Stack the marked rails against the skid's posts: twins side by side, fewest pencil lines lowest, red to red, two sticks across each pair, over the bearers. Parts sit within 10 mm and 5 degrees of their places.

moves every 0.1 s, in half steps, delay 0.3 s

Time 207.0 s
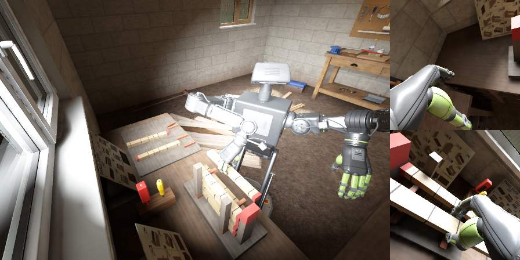C536 R535663392501600500414500448030t515523624i524567625m506568625r490543556l478542551e496605452 L622633351500600500532500595096t515512623i521394624m504394625r487393622l472396602e696607405

hold
hold
R497496503
R496496506
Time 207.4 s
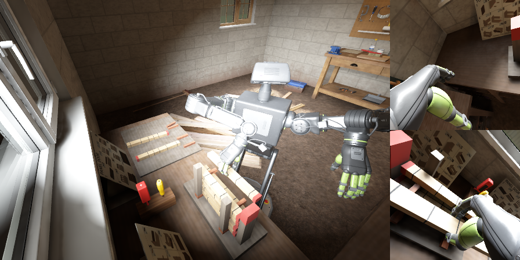C536 R535663392501600500414500448030t515523624i524567625m507568625r490543556l478542551e496605452 L622633352500600500532500595096t515512623i521394624m504394625r487393622l472396602e696607405

hold
hold
hold
R490506485498502501500
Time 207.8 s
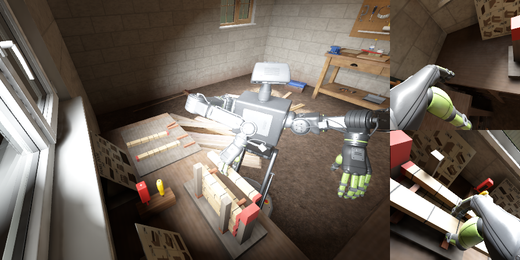C536 R534663392501600500415500448030t515523624i524567625m507568625r490543556l478542551e495605452 L622633352500600500532500595096t515512623i521394624m504394625r487393622l472396602e696607405

R482516468499506503500
R482522470
R487522483
R493520494498500501500e502506495
